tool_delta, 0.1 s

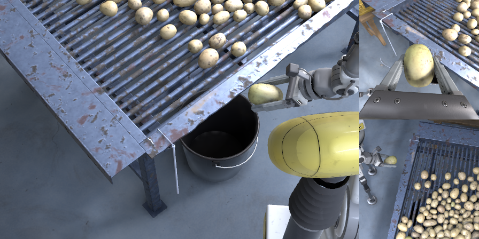R 162 1302 813, -73 64 22, 27 -3 96, 62. Camera 2154, -3 87 50, 100 3 0

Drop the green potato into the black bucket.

R441505504493499506490
